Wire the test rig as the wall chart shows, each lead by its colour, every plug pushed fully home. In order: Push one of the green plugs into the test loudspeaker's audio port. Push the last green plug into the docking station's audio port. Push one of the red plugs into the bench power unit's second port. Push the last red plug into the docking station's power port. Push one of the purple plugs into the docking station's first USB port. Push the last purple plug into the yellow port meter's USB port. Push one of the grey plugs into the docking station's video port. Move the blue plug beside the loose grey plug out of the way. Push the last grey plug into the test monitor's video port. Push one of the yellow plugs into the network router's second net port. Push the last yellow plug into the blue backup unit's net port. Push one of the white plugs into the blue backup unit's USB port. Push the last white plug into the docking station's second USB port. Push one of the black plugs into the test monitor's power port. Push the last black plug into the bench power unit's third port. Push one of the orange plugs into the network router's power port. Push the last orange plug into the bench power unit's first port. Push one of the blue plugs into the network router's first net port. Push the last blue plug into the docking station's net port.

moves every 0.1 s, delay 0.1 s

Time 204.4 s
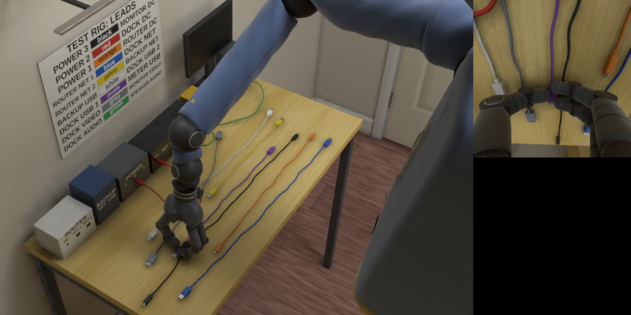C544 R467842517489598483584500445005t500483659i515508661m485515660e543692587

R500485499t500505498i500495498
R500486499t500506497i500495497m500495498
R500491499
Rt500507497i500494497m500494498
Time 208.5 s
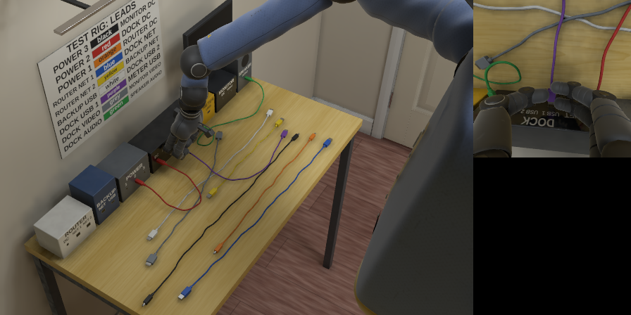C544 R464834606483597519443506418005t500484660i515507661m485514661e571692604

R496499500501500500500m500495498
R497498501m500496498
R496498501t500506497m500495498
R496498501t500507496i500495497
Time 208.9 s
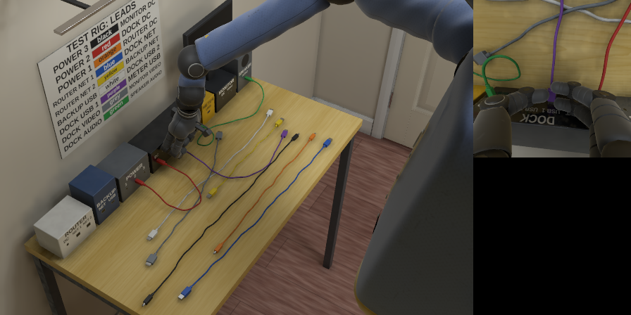C544 R463834607483597520443507418005t500484660i515507661m485514661e569693604

Ri500494497m500494497
R497498501t500508496
Rt500509495i500493496m500493496
hold
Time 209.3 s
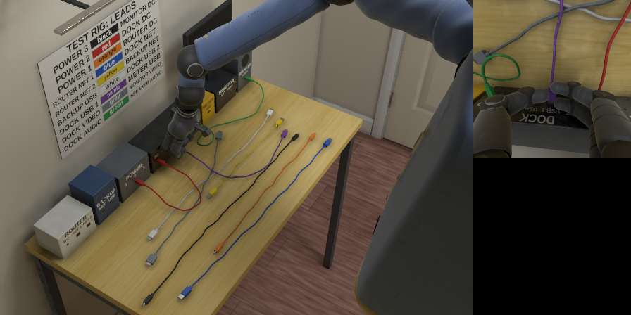C544 R463834607483597520443507418004t500484660i515507661m485514661e569693603

R497498501501500501500
R496498501503500505500t500508496i500494497m500494497
R496497501506500510500t500507496
R496496502507500512500i500495497
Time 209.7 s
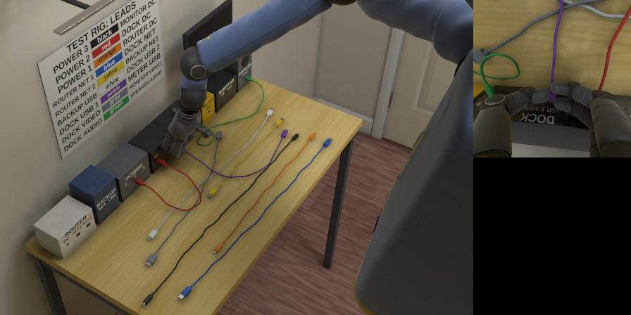C544 R462835607479595523443507418004t500484660i515507661m485514661e570693604

R496495502507500512500t500506496
R495495502507500512500m500495497e516503506
R495497502507500513500t500506497e515504505
R494497500507500513500
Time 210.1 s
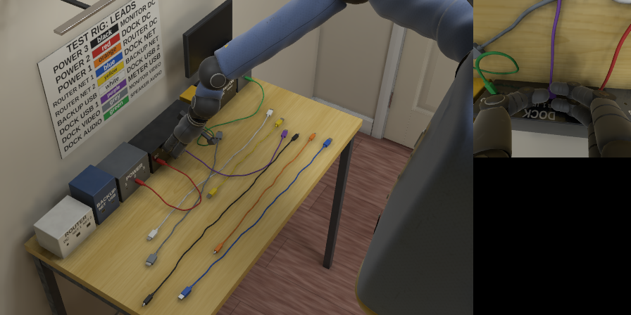C544 R461834608464587533442506419002t500484660i515506659m485510658e578694607

R495496501507500512500i500497500
R495496502505500508500
hold
hold
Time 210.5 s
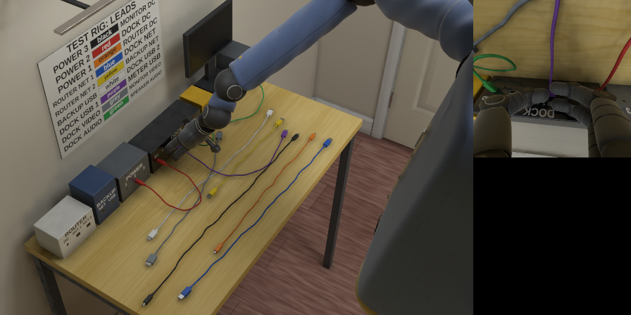C544 R461834608453579540441506419002t500483660i515505658m485510658e584697609

R498497500t500507496i500496500m500499500
R502497498t500509494i500495499m500497499
R504496497t500505496i500500501m500501500
R504494496t500498497i500510501m500509501
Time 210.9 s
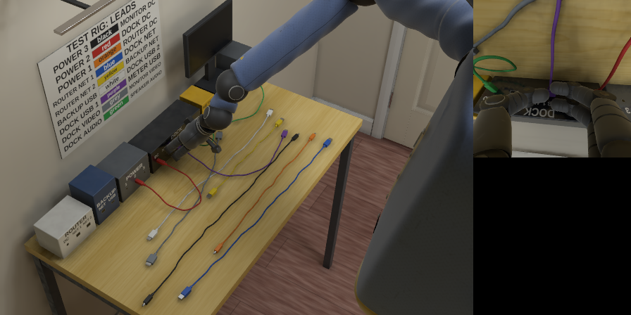C544 R462833608453579540441506419001t500484660i515506659m485508658e585697609

R504492496t500492500i500516501m500514502
R506489496500501500500t500491500i500515500m500512502
R515486498498507498500
R526485501496514496500i500504500e507497503
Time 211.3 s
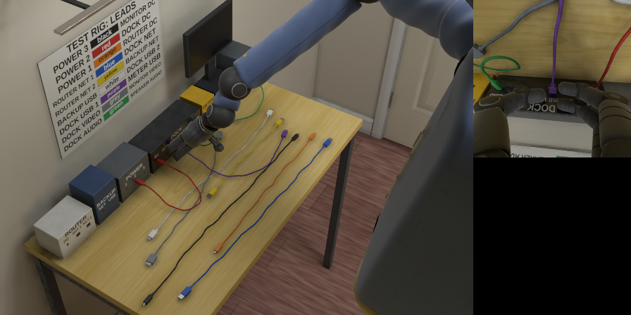C544 R464830606454579540440505420022t500477659i515521660m485521660e587695610

R535486506495518496500e510497504
R540488509495518496500m500501500e514499504
R542491511495518495500e515501504
R543493513495518495500e515500504
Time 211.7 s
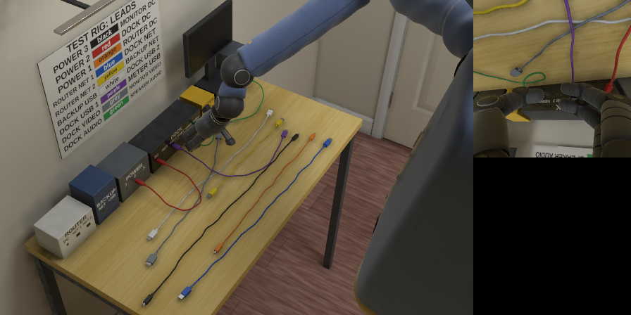C544 R480825610468584544422503438025t500475659i515523660m485523660e594694612

R542495513494518496500e516500504
R542496515494518496500e517499504
R542497515494518497500e518498504
R543498515494519497500
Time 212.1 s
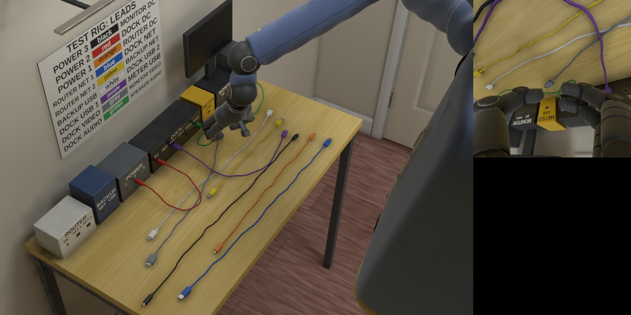C544 R499823616483589542408502460026t500475659i515523660m485523660e602693615

R543499515494518497500
R543501516493518498500
R543503516493518499500
R543504516494518499500e526498503
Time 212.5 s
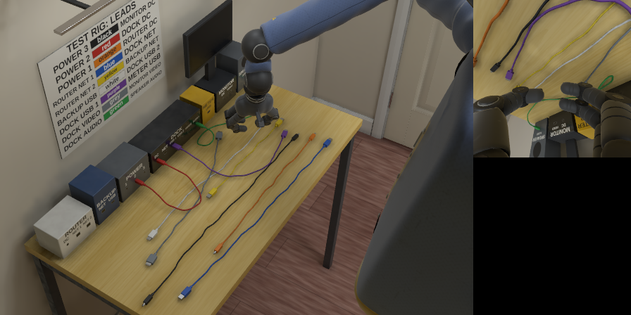C544 R518824623496593536401501486026t500475659i515523660m485523660e614692616

R542506515494517500500e526498502
R540508514493517500500
R534511511493517501500
R526511509494517501500
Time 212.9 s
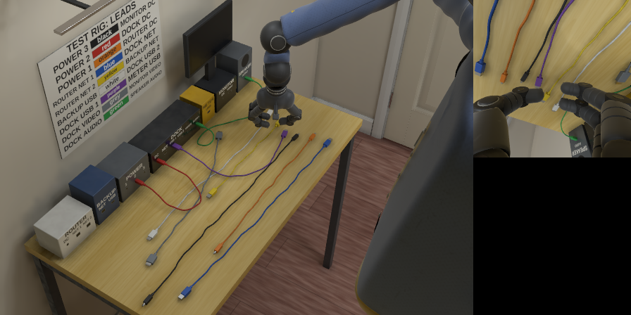C544 R537828629504596526401500513026t500475659i515523660m485523660e627691617

R518509506495514501500
R510506503497509501500
R505502501499505501500
hold
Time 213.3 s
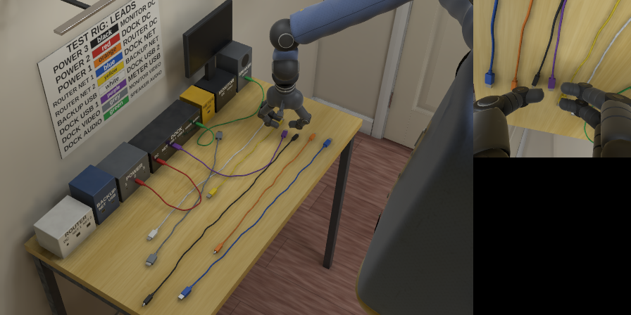C544 R544832632506598520405500530026t500475659i515523660m485523660e632693617

R501498498500500500500
hold
R500498499501500499500
R502499497507500498500
R503500494513500496500
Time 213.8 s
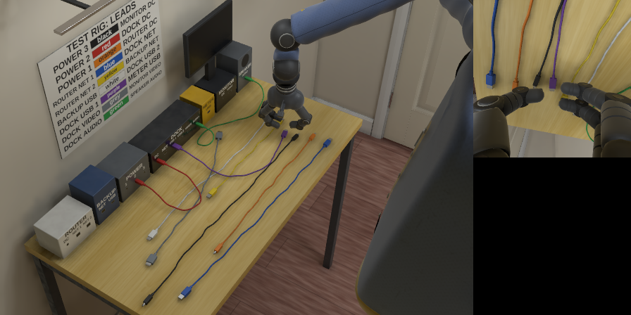C544 R544832632506598520405500531026t500475659i515523660m485523660e632693617

R504501492515500495500e476507498
R503501492516500495500
R505502493517500494500
R505503492517500494500
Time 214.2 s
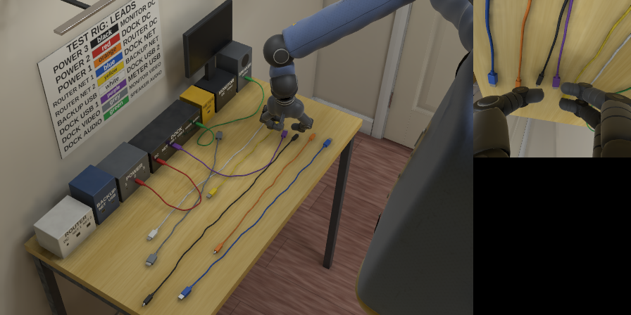C544 R546833630512591539405499531026t500475659i515523660m485523660e625696616

R504504492517500494500e456513492
R504504493516500494500e448507491
R502503494515500495500e446504489
R501504494514500495500e438498486
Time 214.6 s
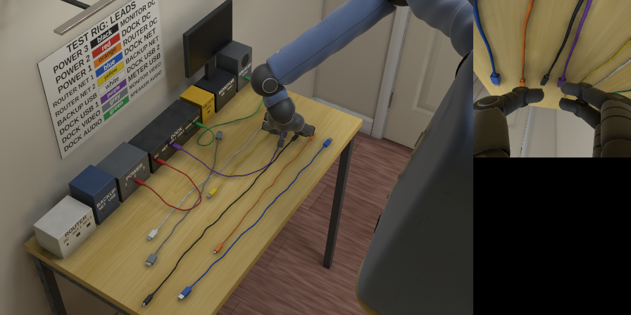C544 R548835628519578559405500531026t500475659i515523660m485523660e608700614

R502503496511501496500e436490485
R501502499507501498500e457491489
R501504499
R502507499e492504496
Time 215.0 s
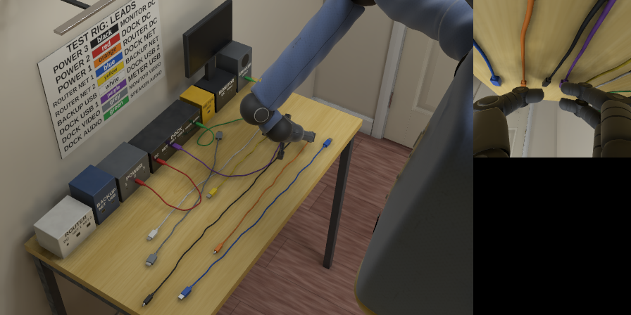C544 R548837627522567571405499531026t500475659i515523660m485523660e585697609

R501507499
R499504498
hold
R500501496
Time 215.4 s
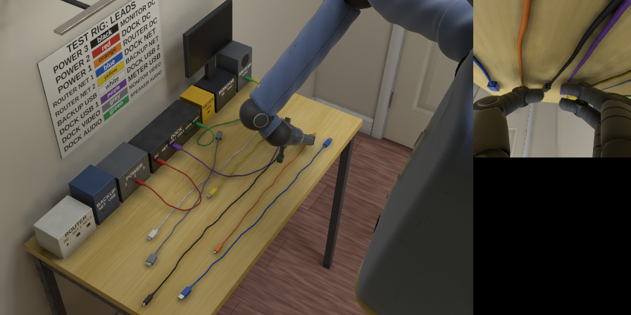C544 R548840627523567571405499531025t500475659i515523659m485523660e582698608

R499501493
R497500488
R496500484i500501501
R495500481e486505493
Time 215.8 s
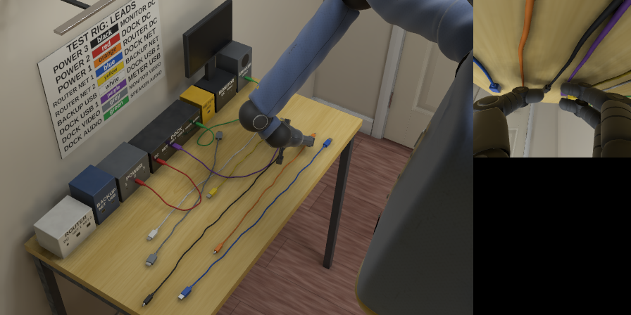C544 R548840625523567571405499531025t500475659i515523659m485523660e582699607

R495500482i500501502e482500493
R496500487e485499494
R499499493e492499497
R500497496e496498499
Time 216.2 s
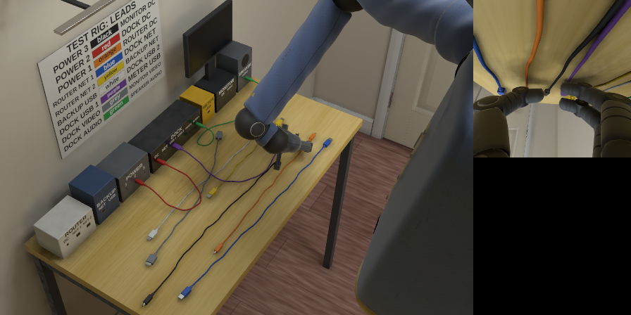C544 R546840620522567571405499531025t500475659i515523660m485523660e576699605

R501494498497500500500e506491505
R501490499490500502500e527479516
R500487501484500504500
R498485503482500505500i500500499
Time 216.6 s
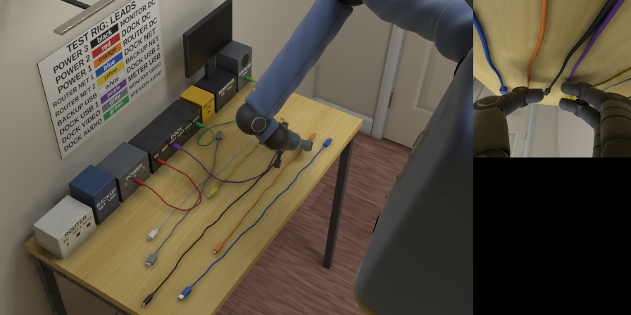C544 R545838619522572566405500531026t500475659i515523661m485523660e579694608

R495485505482499506500e562481521
R493487506481499507500e561484517
R493490508481500507500
R493492508482500507500
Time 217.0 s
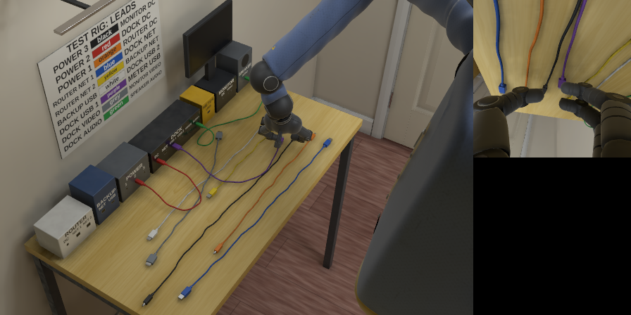C544 R544834621515588545405501531026t500475659i515523660m485523660e603684616

R494494507483500506500
R496495505486499505500
R497497502490499504500
R499498501
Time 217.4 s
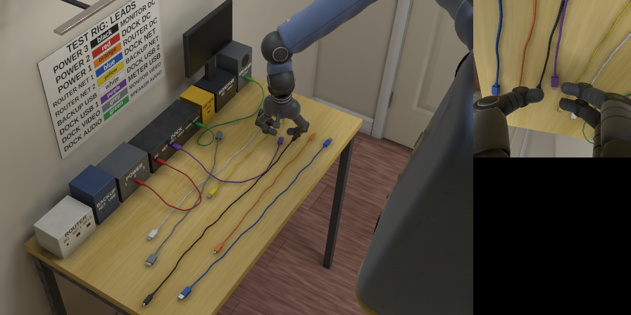C544 R541832624508597523405500531026t500475659i515523660m485523660e618680619

hold
hold
R499512497500498500500
R497526497500497500500e488515497
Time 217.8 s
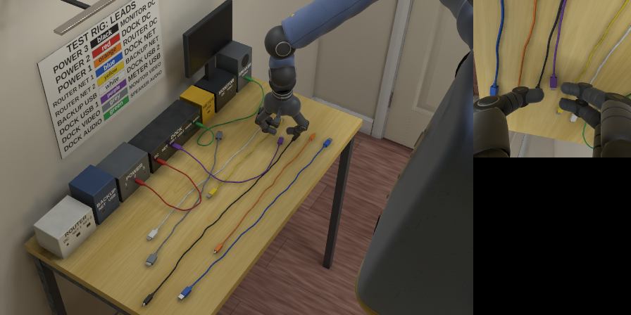C544 R541832624506598519405500531026t500475659i515523660m485523660e620680619

R498524498500498501500e489513497
R499513499500499501500
R501507498
R501503498
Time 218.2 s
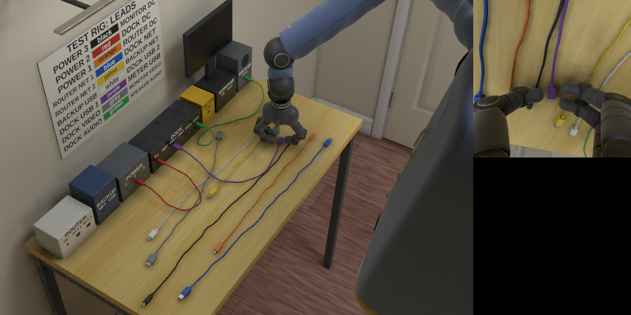C544 R540842624505598519404500528026t500475659i515523660m485523660e616684618

hold
hold
Rt500504500i500496500m500496500
Rt500505500i500495500m500495500
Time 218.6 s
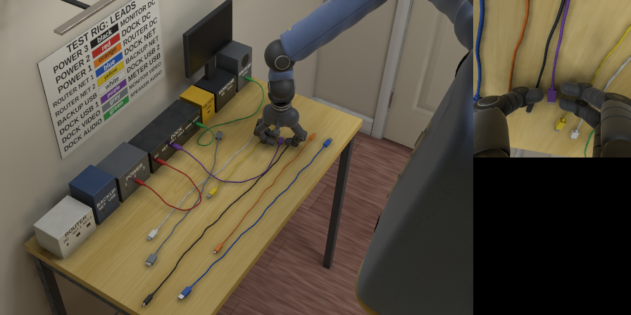C544 R540843624505598519404500528026t500475659i515523660m485523660e616685618

Ri500495500m500495500
Rt500503500i500495500m500495500
Rt500503500i500495500m500495500
Rt500503500i500495500m500495500
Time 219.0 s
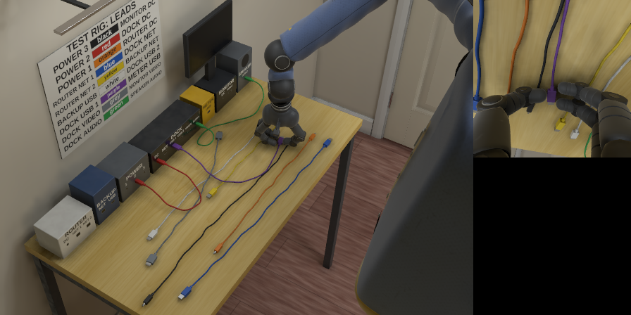C544 R540843624505598519404500527015t500480659i515518660m485518660e616685618

Rt500504500i500495500m500495500
Rt500504500i500495500m500495500
Rt500499500i500495500m500500499
Ri500495500m500500499
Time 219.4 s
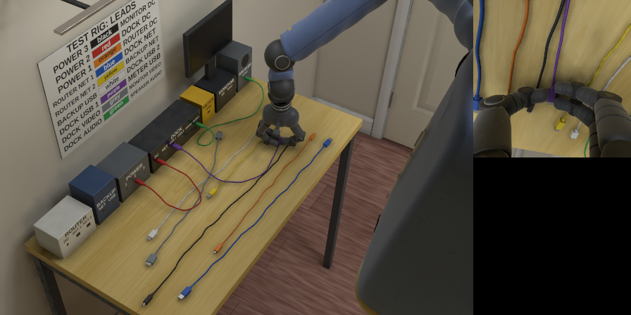C544 R540843624505598519404500527007t500483659i515512660m485514661e616685618

Rt500502498i500499499m500497498
Rt500505498i500499498m500495498
hold
R500496498
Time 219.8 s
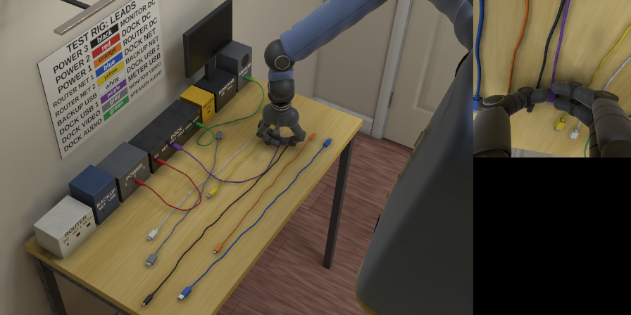C544 R540843624505598519404500528006t500483659i515509660m485514660e616685618

R500493498t500505498i500498499
R500488499m500494497
R501486499t500506497i500497499m500493497
R501485499
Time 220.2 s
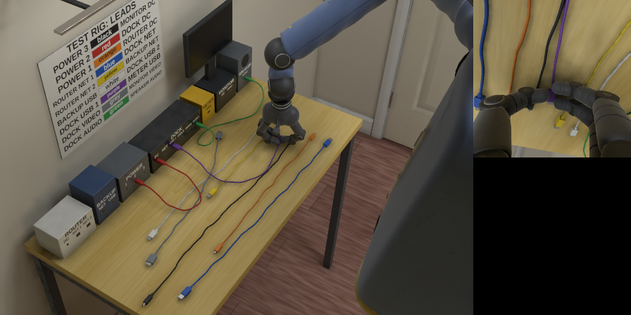C544 R540841623505598519404500527006t500483659i515509659m485514661e617684618

R501486499
R500490499t500507496i500496498m500491496
hold
hold
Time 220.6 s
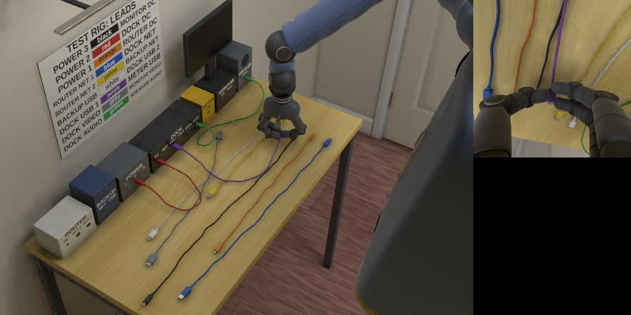C544 R540836624505598519404499527005t500484659i515509660m485514662e620682619

hold
R495490500500492500500
R490482502501484500500e502488502
R485479504501481501500e501485502
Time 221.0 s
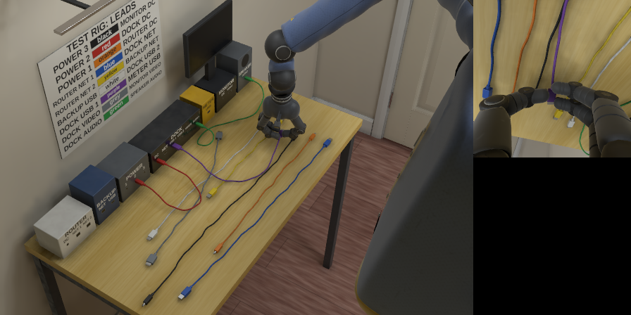C544 R539834624504598519403500523005t500484659i515508660m485514662e620681619

R481479505501481501500
R478481507501481501500
R476485507500481501500
R474489508500481501500
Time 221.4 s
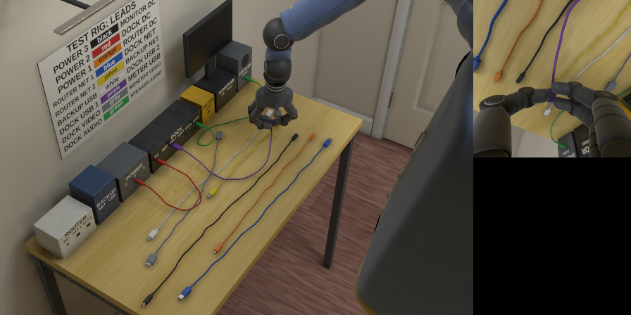C544 R531826627497598521400498493005t500484659i515508659m485514662e619675619

R473492508501481501500e486496499
R473496508500481501500e485496499
R474499509500481501500
R473501510501481502500
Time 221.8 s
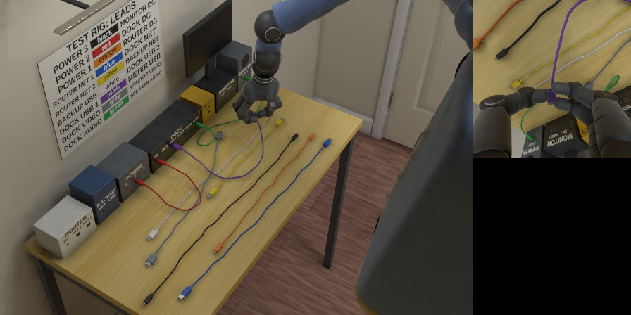C544 R519824631490598518406497465005t500484659i515508659m485514662e614672619

R474504510500481502500e489516497
R476506511500481501500e490517497
R476508511500481502500e483512496
R476510511500481502500
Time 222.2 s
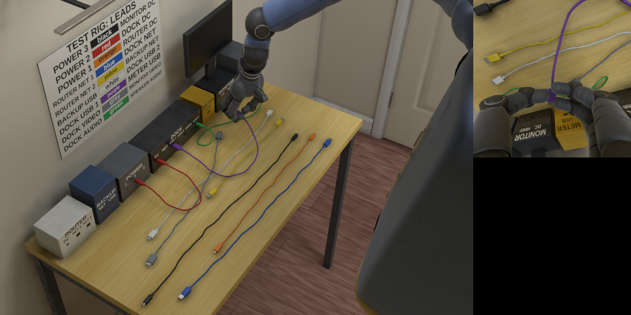C544 R507826636484598514421496439005t500484658i515508659m485514662e608676618

R478510512501482502500
R482511509501482501500
R486508508500482501500
R491505505500489501500
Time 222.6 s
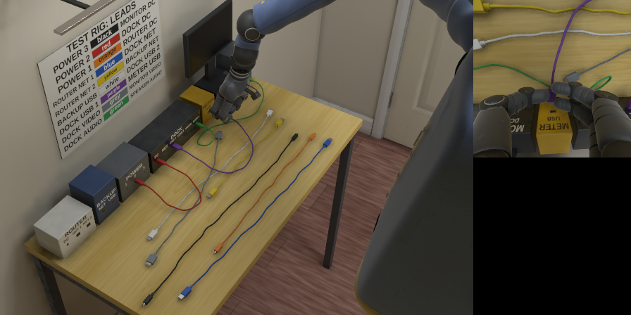C544 R497831642480598509442495419005t500484659i515508660m485514662e600679616

R495503503
hold
R500499499
hold
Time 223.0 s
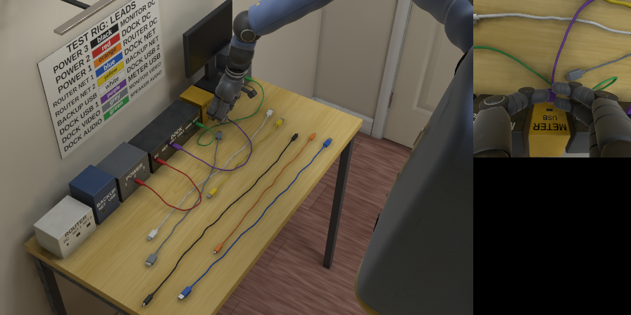C544 R494834644478597506450494414005t500484659i515508660m485514662e596681615

hold
R493499503499500501500
R487500507499501501500
R488500506499501501500e483506495
R493499502e488505497
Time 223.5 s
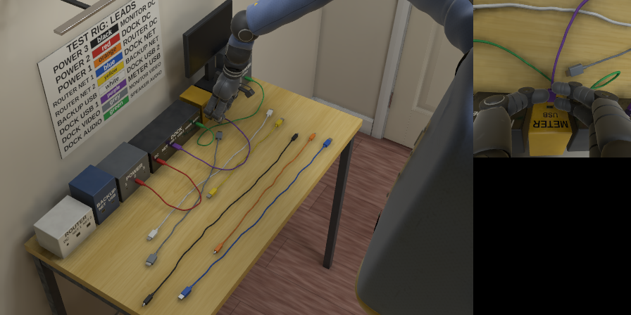C544 R491834645477597505449493414005t500484659i515508660m485514662e594682614

R496498501
R497497501
R496497501
R496497502
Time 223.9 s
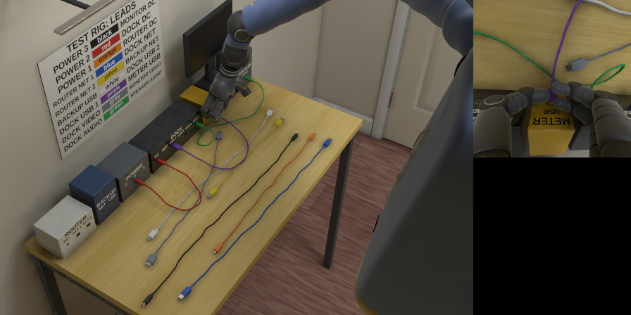C544 R489834647477597505449492414005t500484658i515508660m485514662e592682614

R496498501
hold
hold
R498497500
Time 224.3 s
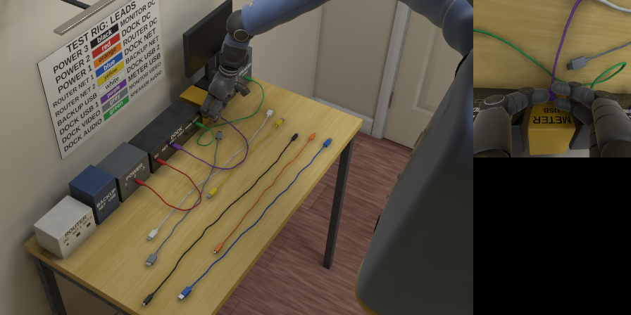C544 R488835647477597505449492414005t500484658i515508660m485514662e591683614

hold
hold
R498497500504500505500
R497497500507500510500
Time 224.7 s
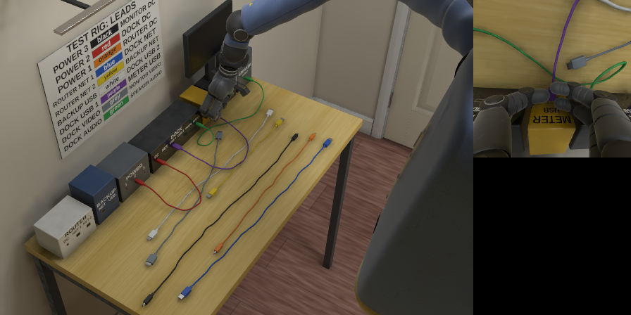C544 R488835647477597505449492414004t500484658i515506658m485514662e591683614

R497496501508500513500t500506497
R496495501508500513500m500492496
R495495501508500513500t500505498i500500501e522507503
R494495501508500513500
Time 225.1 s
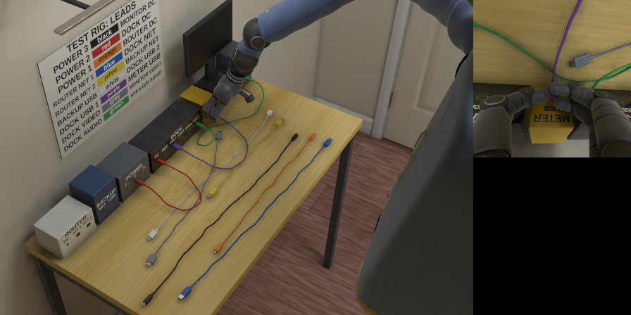C544 R488834648462591515451494413003t500484659i515505657m485514662e603685616

R494495501508500513500
R495496500507500513500t500504498
R495496501504500509500
hold
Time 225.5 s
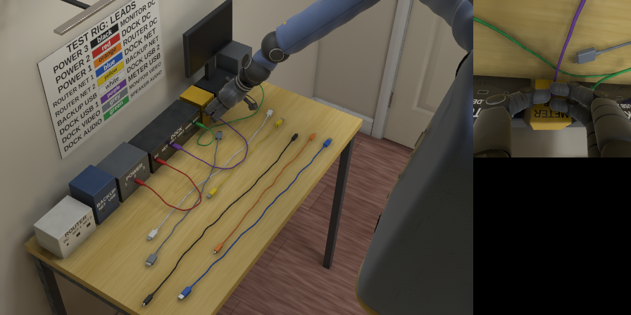C544 R487834648447581525451495413000t500486658i515505657m485507658e613688617

hold
R498497499t500505497i500499501m500498500
R501497498t500507496i500498500m500497499
R503497497t500501498i500503501m500502500
